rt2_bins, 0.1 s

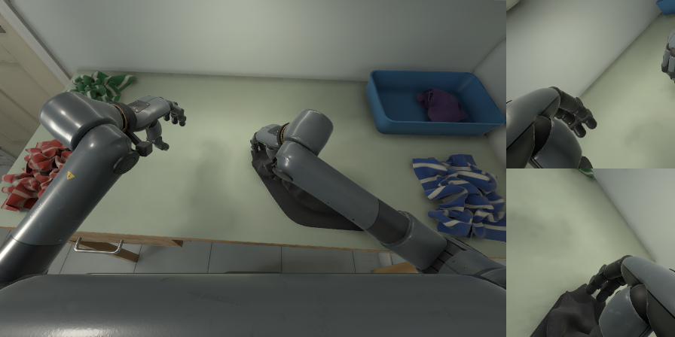R 461 -40 830, -3 -3 -100, 83 55 -4, 65, tips 17 6 123, 27 87 124, 6 87 125, -16 87 121. L 468 198 932, 15 -6 -99, -93 34 -16, 54, tips 17 -11 123, 27 -82 125, 6 -82 124, -16 -82 121. Base. Head 0 60. Camera 117 0 1370, 50 0 -87, 0 -100 0

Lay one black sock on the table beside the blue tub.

0 128 128 125 128 128 128 83 128 128 128 128 128 128 128 128 128 128 128 128 128 128 128 128 128 128 111 128 128 128 128 128 128 128 128 128 128 128 128 128 128 128 128 128
